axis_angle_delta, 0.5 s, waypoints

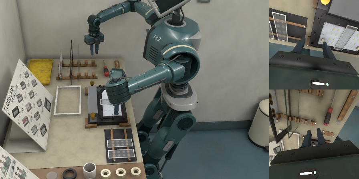R 401 -368 178, 1 -1 -100, -90 -44 -1, 20. L 303 92 108, 0 0 -100, 0 -100 0, 59. Base. Camera 428 1299 1124, -14 -79 -59, -99 13 7

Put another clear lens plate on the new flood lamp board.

right position: 0.0 0.0 0.0
left position: -1.1 13.7 -4.0; rotation: 0.00 0.00 1.00 0.5
base: 0.0 0.0 0.0
